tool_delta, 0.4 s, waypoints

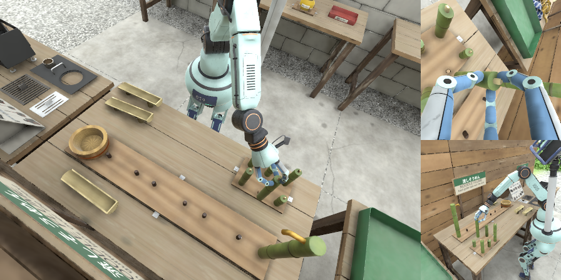R 305 638 254, 56 68 -47, -30 -37 -88, 27, tips 0 -22 146, 18 10 145, -18 10 145. Base. Camera 891, 9 84 53, 99 -11 0

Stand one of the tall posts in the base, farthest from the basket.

R421642494480488522485t500510496i489493495m512492494 B500500500
